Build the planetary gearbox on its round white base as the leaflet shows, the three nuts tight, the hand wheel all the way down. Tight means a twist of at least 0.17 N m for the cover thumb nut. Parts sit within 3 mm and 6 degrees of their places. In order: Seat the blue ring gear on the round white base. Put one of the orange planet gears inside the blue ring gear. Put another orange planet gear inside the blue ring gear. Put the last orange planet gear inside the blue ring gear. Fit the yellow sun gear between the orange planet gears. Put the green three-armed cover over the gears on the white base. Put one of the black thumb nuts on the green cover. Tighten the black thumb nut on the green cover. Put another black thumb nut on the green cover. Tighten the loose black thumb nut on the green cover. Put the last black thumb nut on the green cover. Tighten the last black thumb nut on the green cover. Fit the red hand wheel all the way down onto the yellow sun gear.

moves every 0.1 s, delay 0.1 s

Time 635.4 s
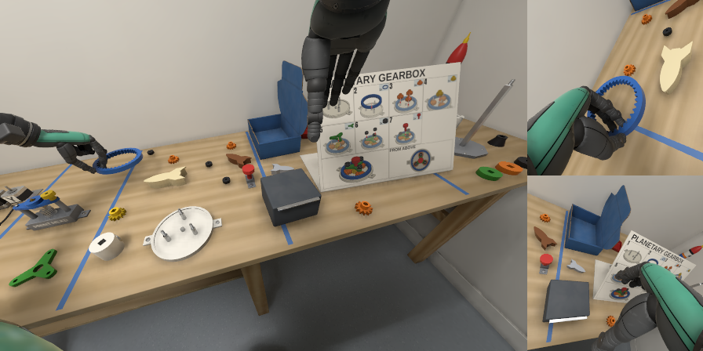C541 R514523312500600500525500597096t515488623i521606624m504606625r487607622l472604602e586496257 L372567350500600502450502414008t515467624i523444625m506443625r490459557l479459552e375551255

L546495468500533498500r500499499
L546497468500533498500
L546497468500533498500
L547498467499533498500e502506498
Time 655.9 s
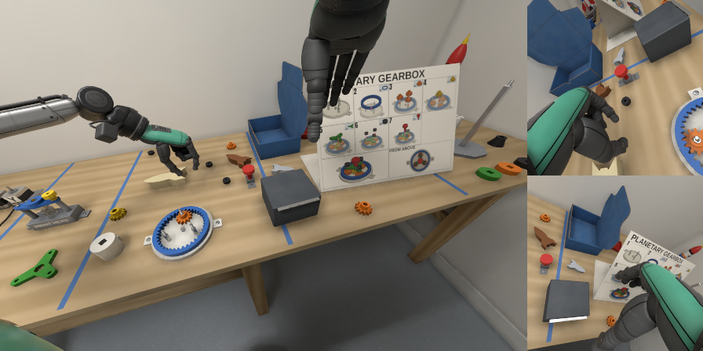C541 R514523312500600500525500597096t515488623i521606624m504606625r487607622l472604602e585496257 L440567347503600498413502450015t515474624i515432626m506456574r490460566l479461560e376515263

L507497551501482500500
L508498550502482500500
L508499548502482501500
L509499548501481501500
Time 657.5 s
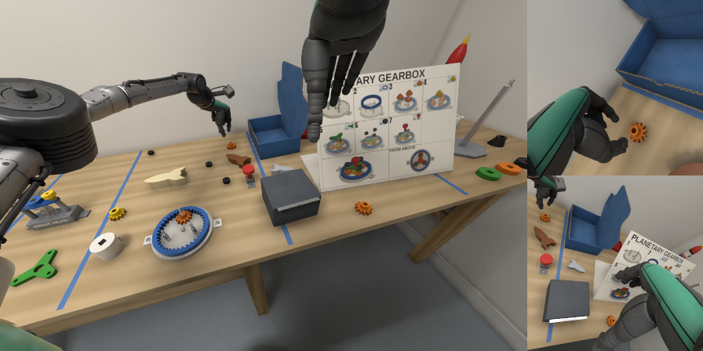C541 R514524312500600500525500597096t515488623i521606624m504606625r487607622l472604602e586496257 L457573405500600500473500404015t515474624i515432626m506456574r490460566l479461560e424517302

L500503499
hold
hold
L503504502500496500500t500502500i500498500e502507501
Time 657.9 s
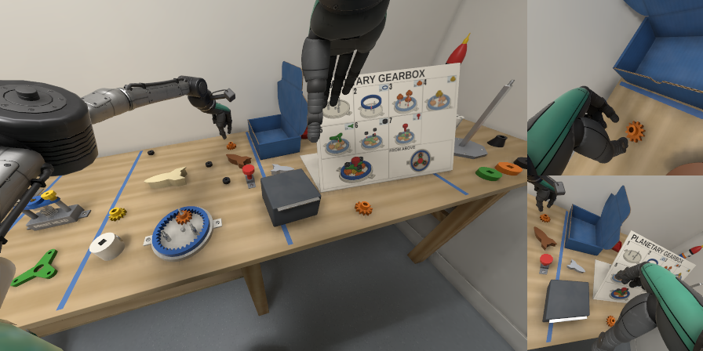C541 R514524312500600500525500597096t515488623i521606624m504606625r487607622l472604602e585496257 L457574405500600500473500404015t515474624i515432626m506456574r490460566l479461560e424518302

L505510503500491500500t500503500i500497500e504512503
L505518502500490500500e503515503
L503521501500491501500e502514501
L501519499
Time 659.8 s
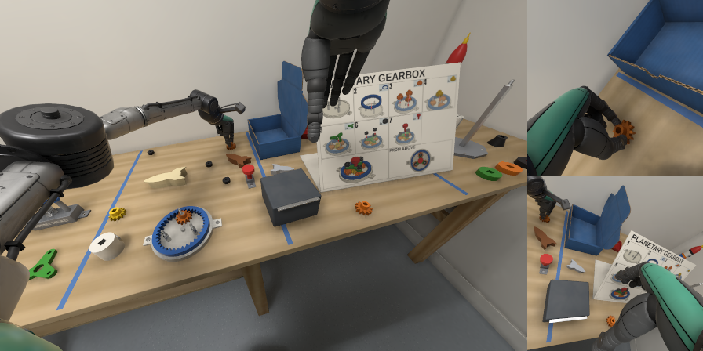C541 R514523312500600500525500597096t515488623i521606624m504606625r487607622l472604602e585496257 L459584406500600500487500401008t515470625i515439627m506456574r490460566l479461560e424525303

Lt501487496i501511496m500500497r500500497l500500497
Li501511496
L501495500500501500500t501487496i501513496m500500497r500500497l501500497
L501486500499502500500t501491497i502510497m500500497r500500497
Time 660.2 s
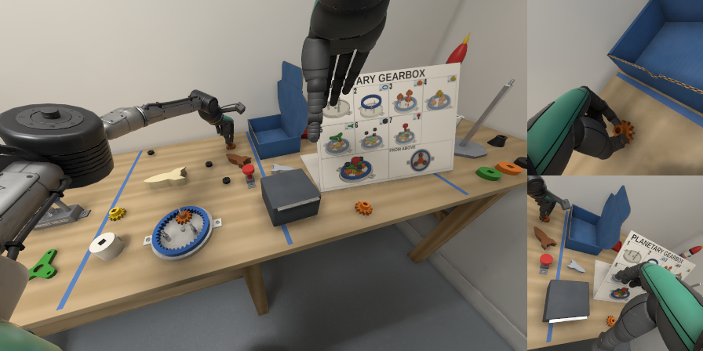C541 R514523312500600500525500597096t515488623i521606624m504606625r487607622l472604602e585496257 L459585406500600500487500401006t515468624i515440626m506456571r490460563l479461557e424525303

L498476492500506500500t501494498i501506498m500500497l501499498
L495471478500513500500m500500497r500499498l500499498e469478488
L490470463500520500500i501507498m500500497
L487474449499526500500t501492498i501508498r499499498e444482469
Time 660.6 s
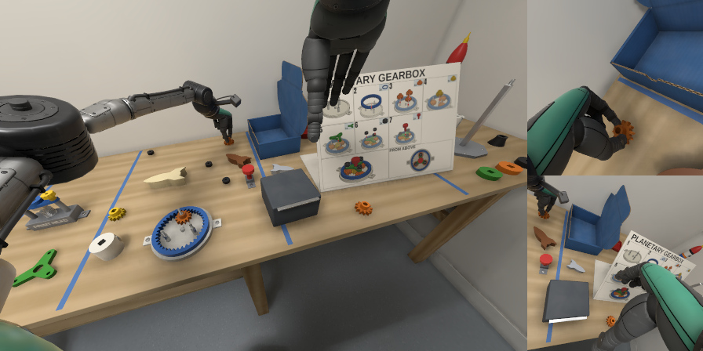C541 R514524312500600500525500597096t515488623i521606624m504606625r487607622l472604602e585496256 L458576402500600500477500403006t515469624i516440626m506456568r491460560l479460554e418520301

L486481441499530499500t501490498i501509498m500500498l500499499e443492465
L486485438498533499500t501489497i502510497m500500498r499499498l500499498
L486488438498535499500t501488497i502512496m500499498r500499498
L487490439499536499500t501488497i502513496m500499498r500499498
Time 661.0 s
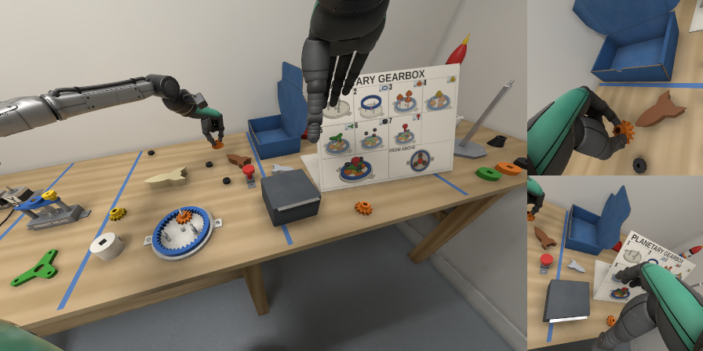C541 R514524312500600500525500597096t515488623i521606624m504606625r487607622l472604602e586496257 L452567379500600501440500420006t515468624i516440626m507456565r490459558l479459553e395516287

L487493440499536500500l500500499
L487494441498536500500t501487496r500499499
L487495441498536500500
L486496440498536499500
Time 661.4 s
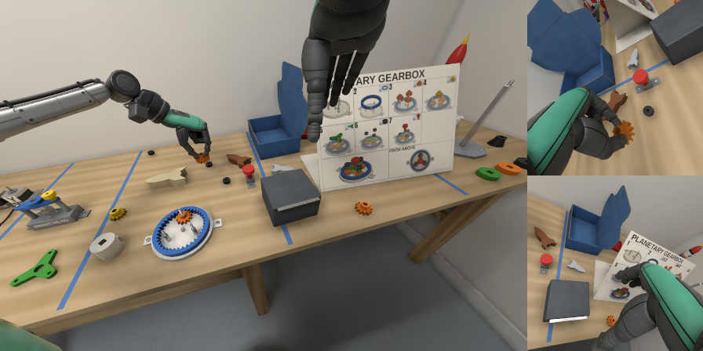C541 R514524312500600500525500597096t515488623i521606624m504606625r487607622l472604602e586496257 L446564354500600501408500460006t515468624i516440626m507455563r490458557l478459551e382521274

L486497439498536499500
L486499437498535500500
L486500438498533500500
L486502439498530500500
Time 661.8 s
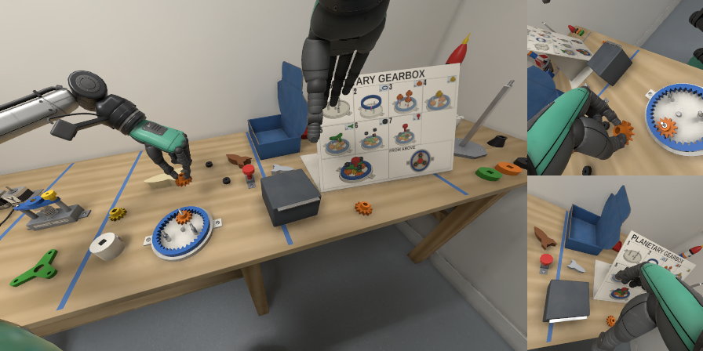C541 R514524312500600500525500597096t515488623i521606624m504606625r487607622l472604602e586496257 L440563329501600501401500510006t515468624i516440626m507455563r490457556l478459551e375526263

L488504446499526500500
L490507456499520500500
L493509470498513500500
L496512484498507500500
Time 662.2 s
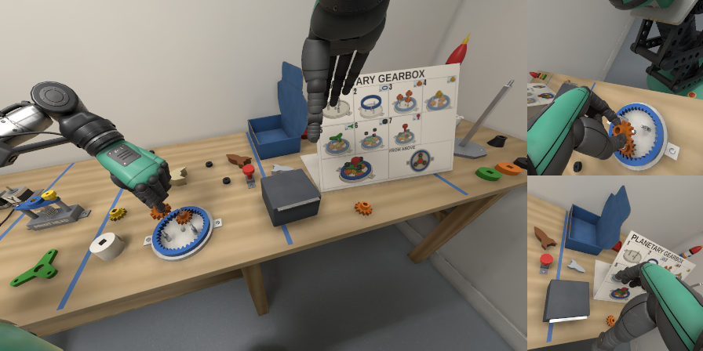C541 R514524312500600500525500597096t515488623i521606624m504606625r487607622l472604602e586496257 L435565307501600501411500546006t515468624i516440626m507455563r490457556l478459551e371533253

L499510494t501490497i501511496m500500499
L500505499499501500500t502494499i501507498
L500501500i501506498m500501501r500500501l500500501
Lm500501503r500501502l501500502
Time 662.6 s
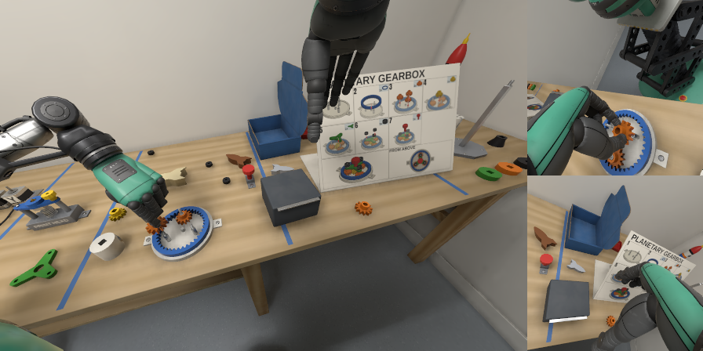C541 R514524312500600500525500597096t515488623i521606624m504606625r487607622l472604602e586496257 L434569302501600500414501551006t515468624i516440626m507455563r490457556l478459551e370535250

Lt500493498l501501502
L500500499500501500500m500500502
L501501499501503500500
L501505498501504499500e499496501
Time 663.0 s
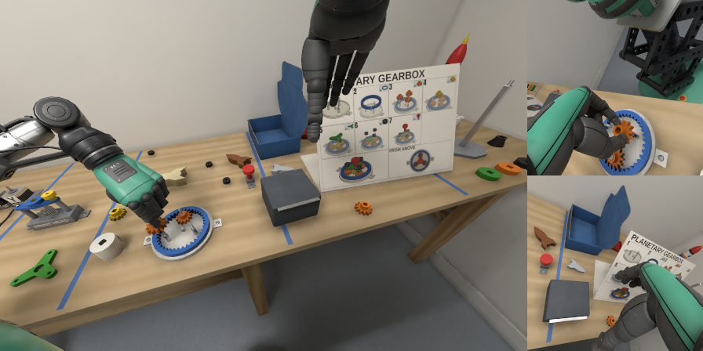C541 R514524312500600500525500597096t515488623i521606624m504606625r487607622l472604602e586496257 L434569302501600500414501552006t516469625i516440626m507456565r490458558l479459553e370535250

L501510499
L500513499
L500514500
L500512500
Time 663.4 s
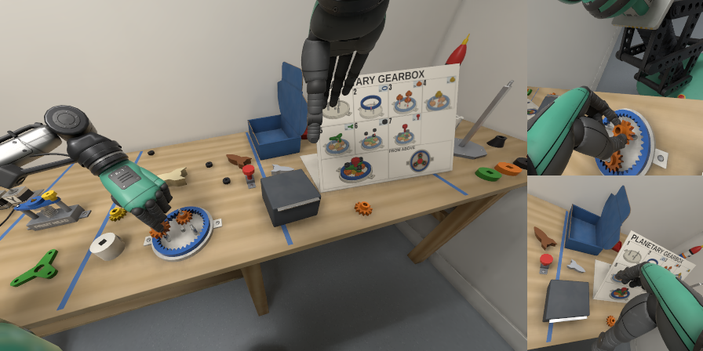C541 R514524313500600500525500597096t515488623i521606624m504606625r487607622l472604602e586496257 L434573302502600500416501555006t515469624i516440626m507456566r490458558l479460553e370534250

L500507500
L500502499
hold
hold
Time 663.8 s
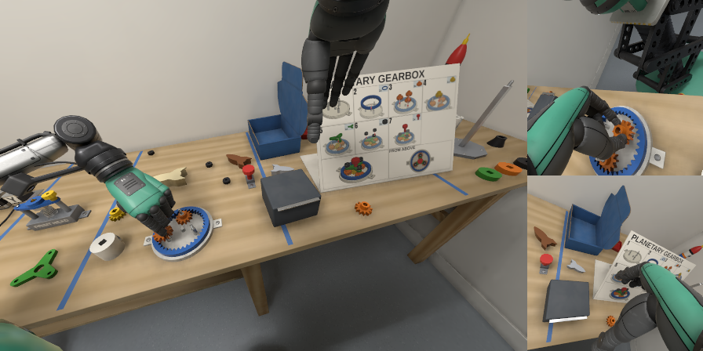C541 R514524313500600500525500597096t515488623i521606624m504606625r487607622l472604602e586496257 L434576302502600500416501555006t515469624i516440626m507456566r490458558l479460553e370534250

hold
L500501500
L500502501500501499500
L500504501
L500507500
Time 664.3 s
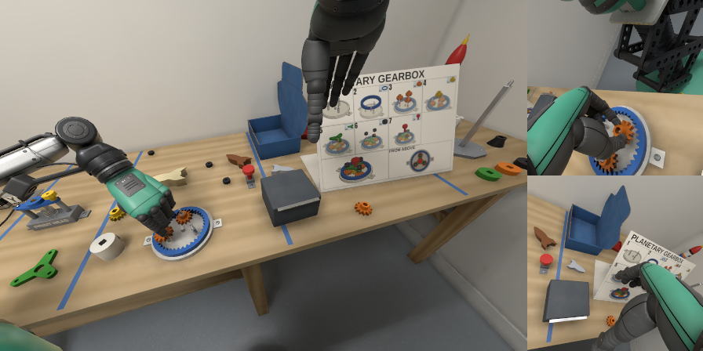C541 R514524313500600500525500597096t515488623i521606624m504606625r487607622l472604602e586496257 L434577302503600500417502555006t515469624i516440626m507456566r490458558l479460553e370535250

L500508499
L500508499
L500505500
hold
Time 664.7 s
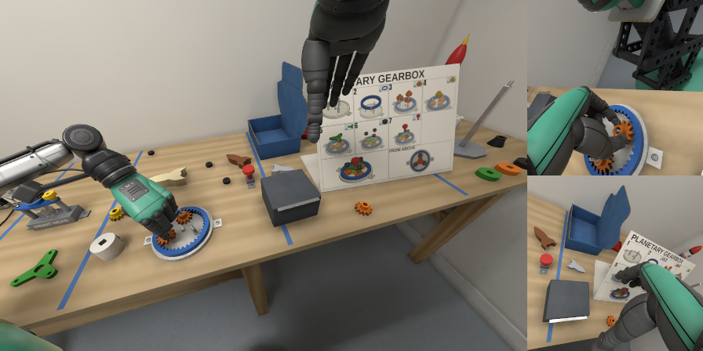C541 R514524313500600500525500597096t515488623i521606624m504606625r487607622l472604602e586496257 L434580302503600500417502556006t515469624i516440626m507456566r490458558l479460553e370535250

hold
hold
L500504500500499500500
L501508500500498500500
L500507500
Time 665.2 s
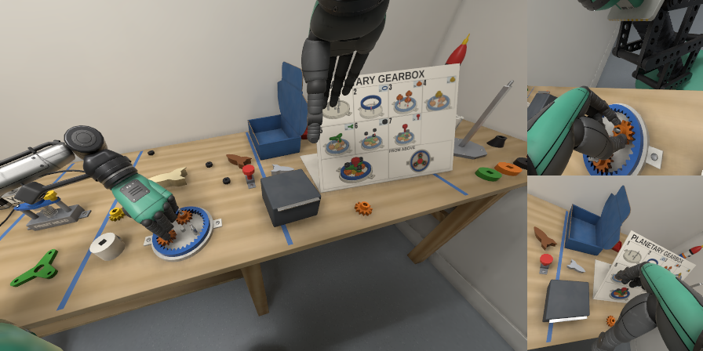C541 R514524313500600500525500597096t515488623i521606624m504606625r487607622l472604602e586496257 L434581302503600500417502555006t515469624i516440626m507456566r490458558l479460553e370535250

L500503500
hold
hold
hold
Le501506499
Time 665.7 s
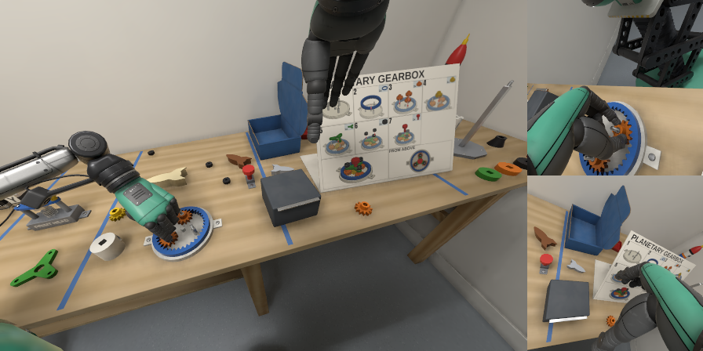C541 R514524313500600500525500597096t515488623i521606624m504606625r487607622l472604602e586496257 L435583303503600500416502554006t515469624i516440626m507456566r490458558l479460553e370535250

hold
Le501509499
Le501511499
Le501512499
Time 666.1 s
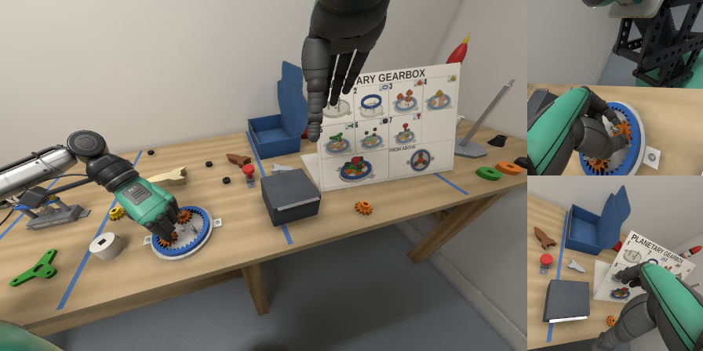C541 R514523312500600500525500597096t515488623i521606624m504606625r487607622l472604602e585496257 L434583302503600500416502554006t515469624i516440626m507456566r490458558l479460553e370537249

Le502513500
Le502516499
Le503516500
Le504518501
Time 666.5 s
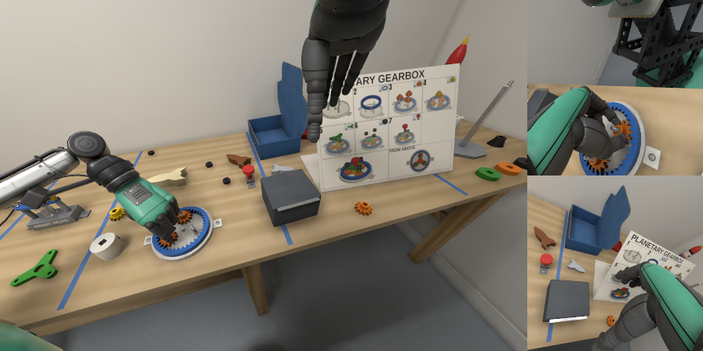C541 R514524313500600500525500597096t515488623i521606624m504606625r487607622l472604602e586496257 L435583302503600500416502554006t516469624i516440626m507456566r490458558l479460553e371543249

Le505522500
Le508526502
Le510529502
Lm500500501r500500501l500500501e513531503
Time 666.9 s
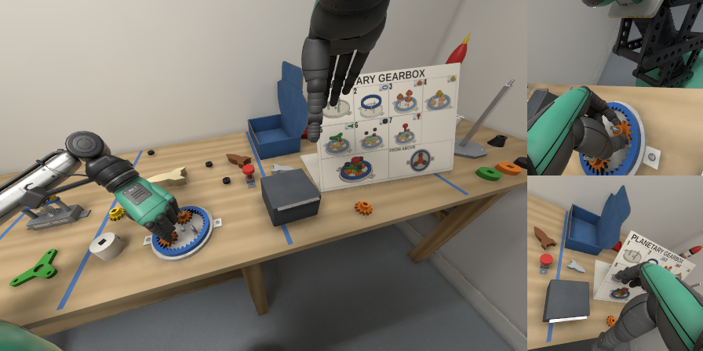C541 R514524312500600500525500597096t515488623i521606624m504606625r487607622l472604602e586496257 L434583302503600500416502554006t516469624i516440626m507456566r490458558l479460553e373552249

L501500500t501493498i501507498e516533504
R504497500 Lt500496499i500504499l500499500e516528504
R511493500500499500500 L501499500t500499500i500501500m500500499r500500499l500500499e511519503
R522486501500498500500 L501495500t500501500i500499500m500500499e505508503
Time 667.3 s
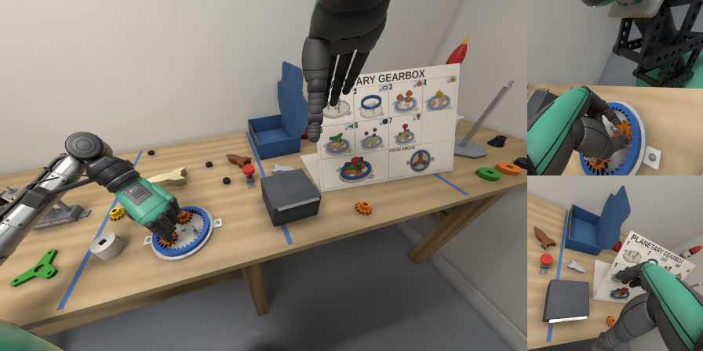C541 R515523313500600500525500597096t515488623i521606624m504606625r487607622l472604602e586496257 L435583302503600500416502554006t516469624i516440626m507456567r490458559l478459554e380566251

R534478501500497500500 L501487500t500501500i500498500
R542471501500496500500 L502478497t500502500i500498500
R546469501500494500500 L505471491t500502500i500497500
R546470501500494500500 L512468484501500500500t499504500i499494500m500500502r500500502l500500502
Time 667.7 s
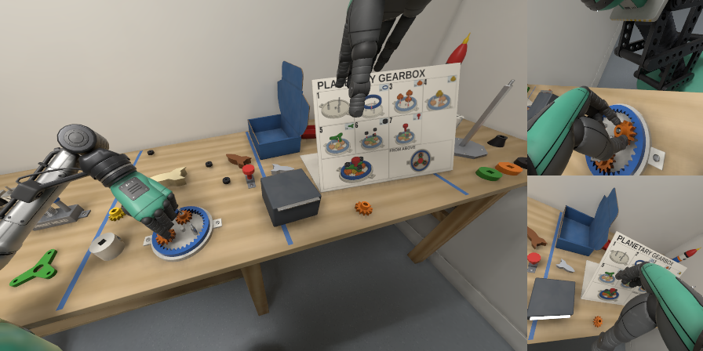C541 R527515313500600500520500598096t515488623i521606624m504606625r487607622l472604602e593496250 L435578302503600500416502554009t516471625i516438626m507456566r490458558l478460553e381566253

R546470502500494500500 L523470478502499500500t499503500m500502504l500500503
R543471502500495500500 L534474474503499500500m500501504l500500503
R537475501500496500500 L542479475504499499500r500500502l500500503
R529480501501497500500 L546483479504500498500m500500502
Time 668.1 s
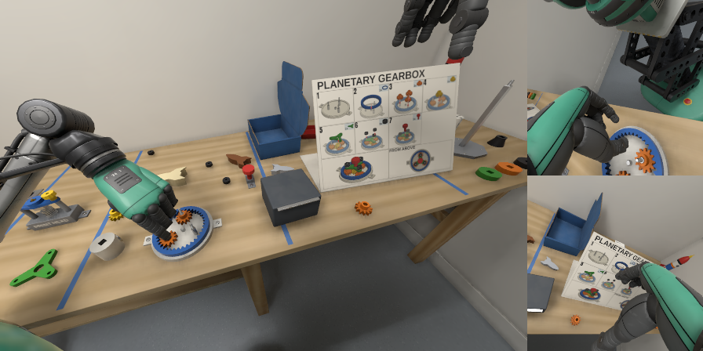C541 R546502314500600500512500599096t515488623i521606624m504606625r487607622l472604602e601498243 L444565294502600504415500553015t515474625i515432626m507457569r490458560l478460555e380563256

R520487501 L548486483504500497500m500500502r500500502
R512492500 L549488487503499496500m499500502r500500502l501500501
L550491491502498496500m499500502e518496535
L551492494501499495500m500500502r500500502e535516544
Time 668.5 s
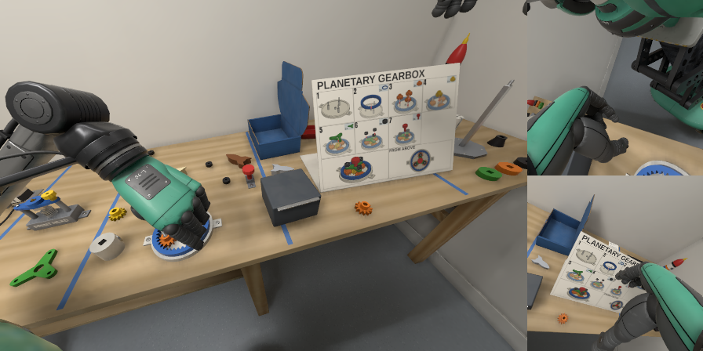C541 R556496314500600500509500600096t515488623i521606624m504606625r487607622l472604602e603498241 L464559286504599510415498553016t515475625i515432626m507457571r490459563l478460558e379552265

L553493496501500495500m500500502l500501501
L554494499500499496500m500499502
R500499500 L555495502500499496500r500501501
L555497504l501500501
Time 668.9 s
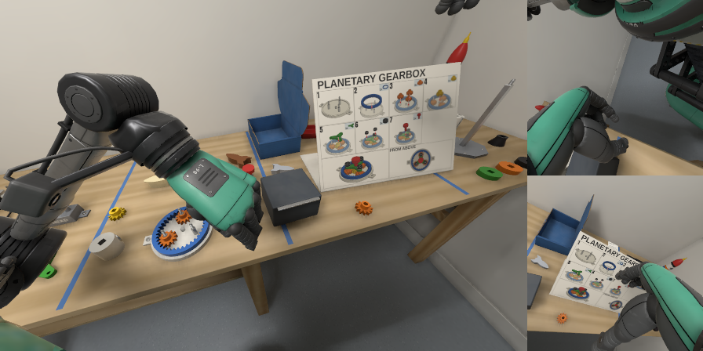C541 R556495314500600500509500600096t515488623i521606624m504606625r487607622l472604602e603498240 L485556284509599510414502552016t515475625i515431626m506457574r490459564l478461559e396558283

L554499507500500497500r500501501
L554500510499500498500
L553501513
L552503516499500499500
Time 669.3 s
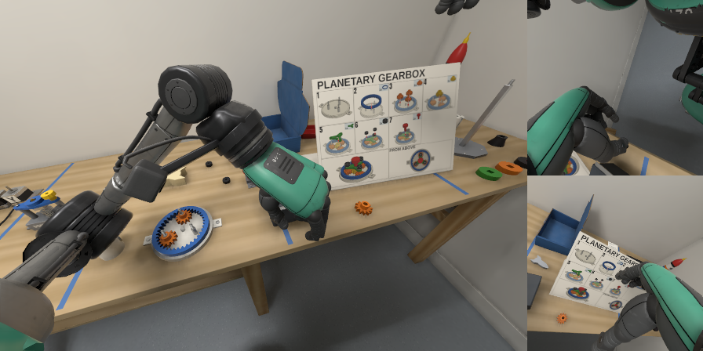C541 R556495314500600500509500600096t515488623i521606624m504606625r487607622l472604602e603498241 L508555286511599509414505552016t515475625i515431626m506456574r490460566l479461560e417559295

L552504519499500500500
L551506521499500501500
L549508524499500502500
L546510528499499502500
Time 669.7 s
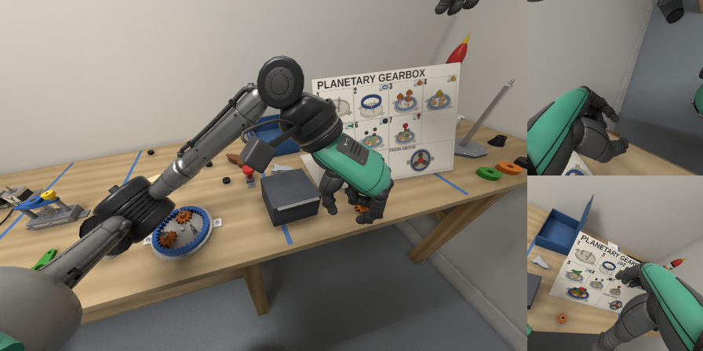C541 R556495314500600500509500600096t515488623i521606624m504606625r487607622l472604602e603498241 L530557293510599506415505552016t515475625i515431626m506456574r490460566l479461560e437557301

L544512532498499503500e537483503
L539515536498500504500e537481501
L533518539498500504500e537483498
L525521538498500504500
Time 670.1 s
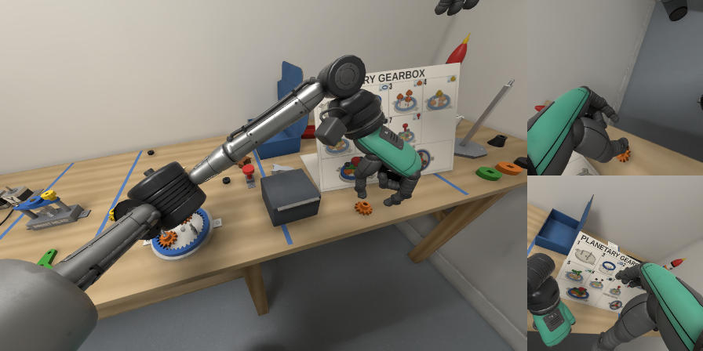C541 R556496314500600500509500600096t515488623i521606624m504606625r487607622l472604602e603498241 L548561306505600503414503551016t515475625i515431626m506456574r490460566l479461560e454550302

L514522533499500503500
L506521524
L501518513
L500513504
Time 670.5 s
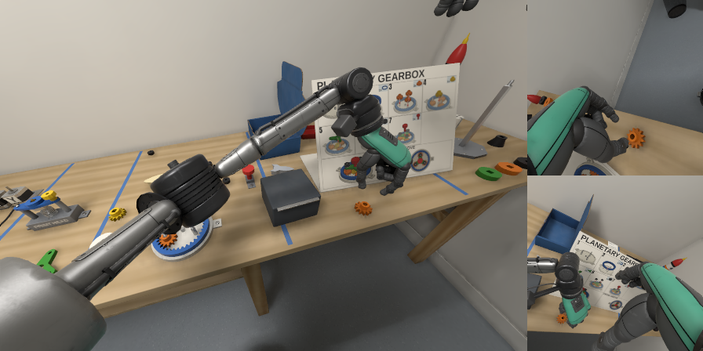C541 R556496314500600500509500600096t515488623i521606624m504606625r487607622l472604602e602498241 L555570319500600500414500552016t515475625i515431626m506456574r490460566l479461560e464547300

L500507500500500500500
hold
hold
hold
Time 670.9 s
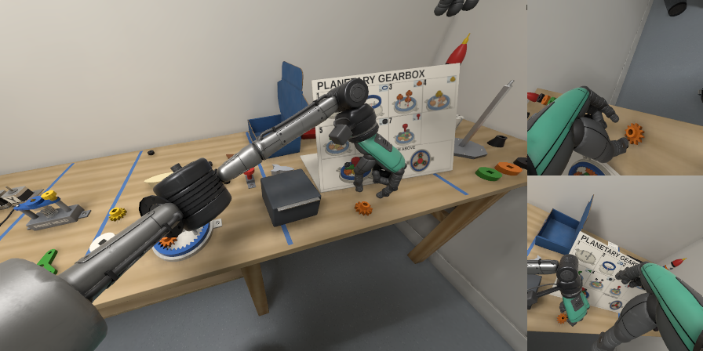C541 R556496314500600500509500600096t515488623i521606624m504606625r487607622l472604602e603498241 L555574320500600500414500552016t515475625i515431626m506456574r490460566l479461560e465548300

L500505499t500503500i500498500
L501512498
L501519497
L501521498501500500500
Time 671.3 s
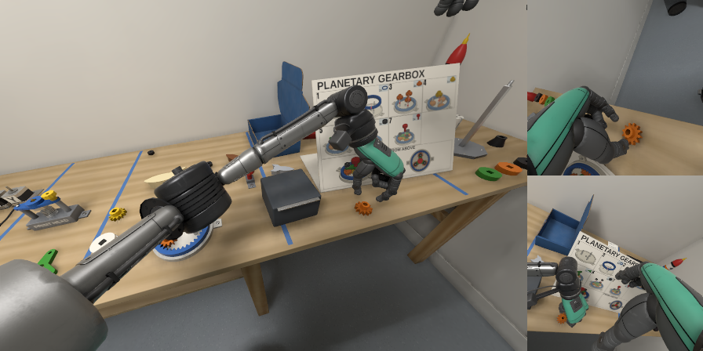C541 R556496314500600500509500600096t515488623i521606624m504606625r487607622l472604602e603498241 L555577320500600500414500552019t515477625i515430626m506456575r490460566l479461560e465549299

L500519499
L500513500i500500499
L500507500
hold
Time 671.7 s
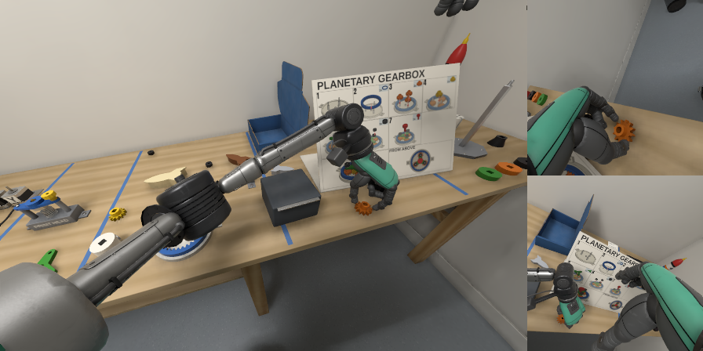C541 R556496314500600500509500600096t515488623i521606624m504606625r487607622l472604602e603498241 L556584319500600500414500551020t515477625i515430625m506456575r490460566l479461560e464553298

Li500499500
hold
Lt500496499i500502500
Lt500494500i500504500
hold
Lt500496500i500504500
Lt500495500i500504500
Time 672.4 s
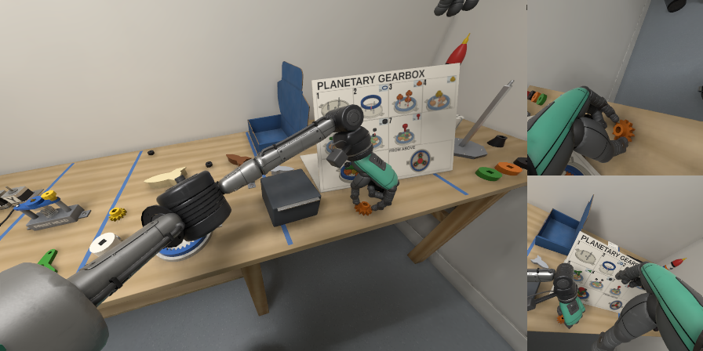C541 R556496314500600500509500600096t515488623i521606624m504606625r487607622l472604602e603498241 L556584319500600500414500551014t515473625i515433625m506456575r490460566l479461560e464554298

Li500504500
Lt500496500i500504500
Lt500495500i500504500
Lt500498499i500502499
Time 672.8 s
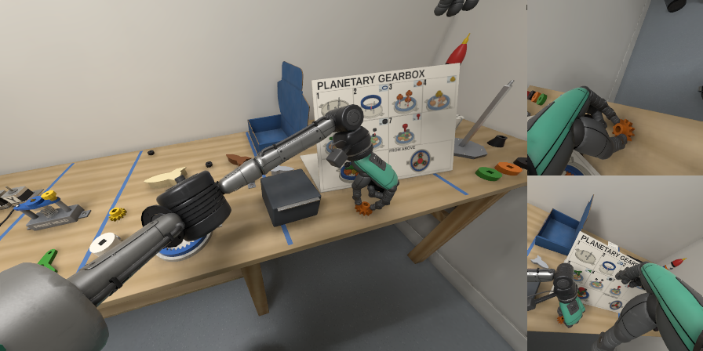C541 R556496314500600500509500600096t515488623i521606624m504606625r487607622l472604602e603498241 L556584319500600500414500551007t515468625i516436625m506456575r490460566l479461560e464554298

Lt500494498i500506498m500500498r500500499l500500499
Lt501490497i502510497m500500497r500500497l500500497
Lt501489497i502510497m500500497
L499499499t501489497i502510497m500500497r500500497l501500497
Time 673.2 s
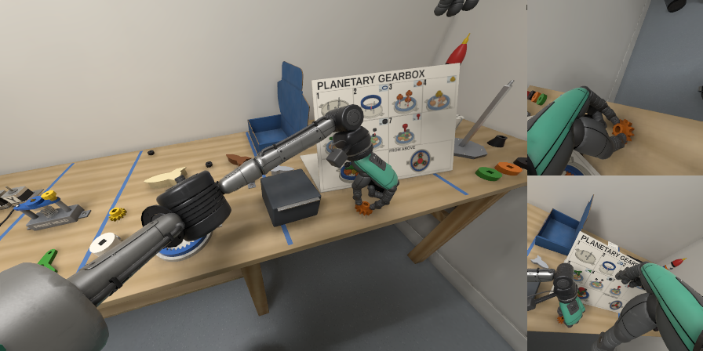C541 R556496314500600500509500600096t515488623i521606624m504606625r487607622l472604602e603498241 L556584319500600500414500551006t515467624i515438625m506456573r490460565l479461558e464554298

L500491499500499500500t501491497i501509497m500500497r500500497l501500498
L500482499500497500500t500494499i500505499m500500497l500500498
L501472495500492500500t500496499i500504499m500500497r500500497l500500498
L502467490500486500500m500500497r499499498l500499498e490491506
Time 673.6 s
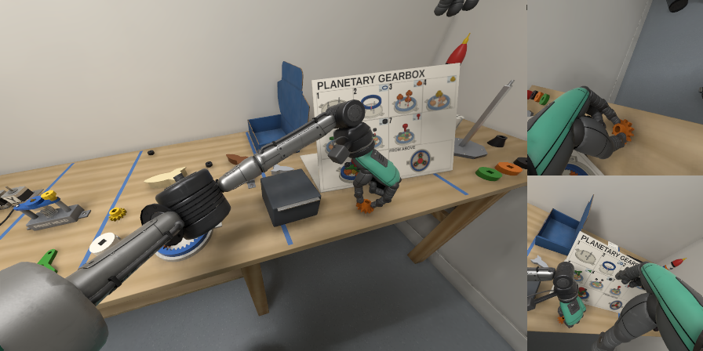C541 R556496314500600500509500600096t515488623i521606624m504606625r487607622l472604602e603498241 L556581319500600500413500550005t515467624i516438625m506456569r491460561l479460555e464552299

L504469482500483500500l500499499e489493506
L505476478499482500500t500494499r499498500e490496504
L506485476499484499500t501493498i501506498r500499500
L505491478500487499500t501492498i501507498m500500499r500499499l500500499
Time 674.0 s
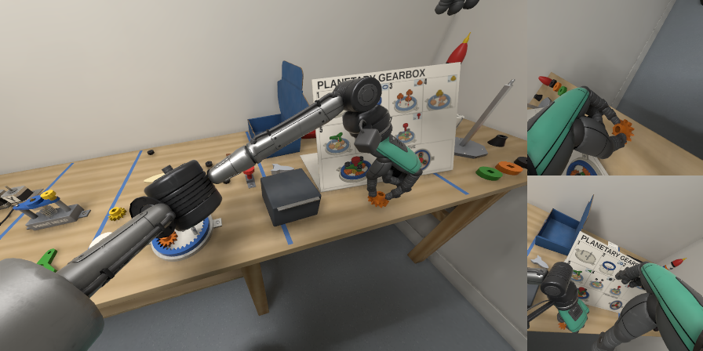C541 R556495314500600500509500600096t515488623i521606624m504606625r487607622l472604602e603498241 L557569312500600500404500529006t515467624i516437625m506456566r490459559l479459554e460549301

L504496482500491500500t501491497i501509497m500499498r500499498l500499498
L503498487499494500500t501490497i501510497m500500497r500499498
L502499493t501492498i501509498m500499498r500499498
Lt500495499i500505499m500500499
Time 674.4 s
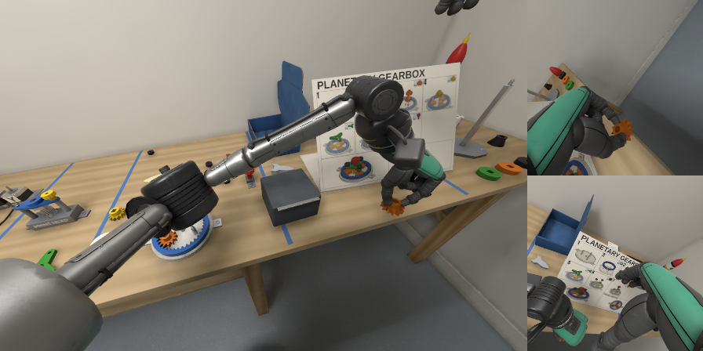C541 R556495314500600500509500600096t515488623i521606624m504606625r487607622l472604602e603498241 L559566305500600500401500514005t515466624i516438625m506455565r490458557l478459552e458550301

Lt500496499i500504499m500500501r500500501l501500501
Lm500501502l501501501
Lm500501503r500501502
L500500499l500501501 B497504506
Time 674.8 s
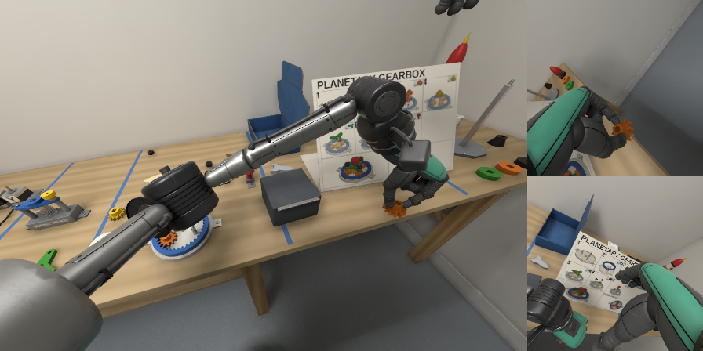C541 R556495314500600500509500600096t515488623i521606624m504606625r487607622l472604602e603498241 L559566304500600499401500514006t515467624i515437625m507456564r490458558l479459552e458550301

B492512517
B485521529
B479529539
B474536549
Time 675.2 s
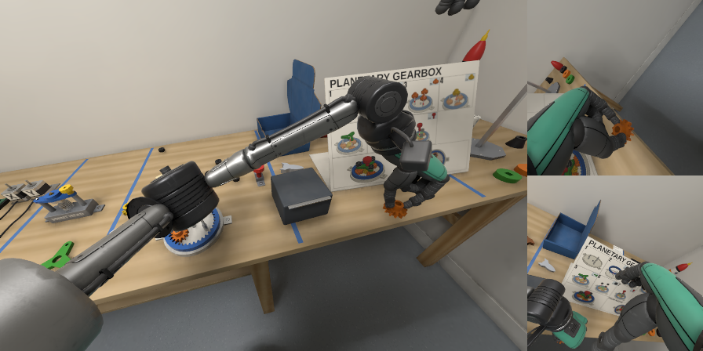C541 R556496314499600500509500600096t515488623i521606624m504606625r487607622l472604602e601498240 L559567304500600499401500514005t515467624i515437625m507456566r490458559l478460553e457550301

B470540556
B467543561
B465545564
B465546565
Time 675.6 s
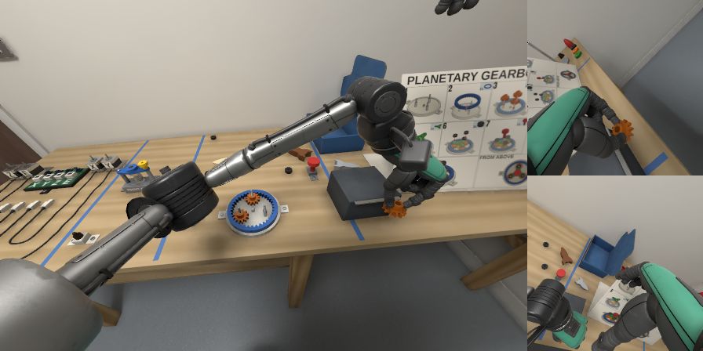C541 R556496314500600500509500600096t515488623i521606624m504606625r487607622l472604602e602498240 L559566304500600499401500514005t515467624i515437625m507456566r490458559l478460553e458550300

B466544564
Li501505499r500500501 B469541559
B472537553
B477531544
